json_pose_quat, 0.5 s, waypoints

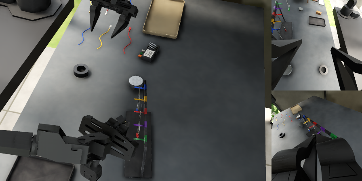R 628 -136 198, 25 85 -47, 96 -29 -1, 0. L 459 165 236, -10 -81 -58, -99 12 1, 66. Camera 788 -796 1034, -15 68 -72, 96 28 7
{"right": {"position": [0.628, -0.136, 0.198], "rotation": [0.311, -0.691, -0.508, -0.409], "gripper": 0.000}, "left": {"position": [0.459, 0.165, 0.236], "rotation": [0.345, 0.590, -0.665, 0.301], "gripper": 0.066}}

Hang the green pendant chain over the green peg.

{"right": {"position": [0.643, -0.122, 0.199]}, "left": {"position": [0.459, 0.164, 0.236], "rotation": [0.342, 0.591, -0.666, 0.300]}}
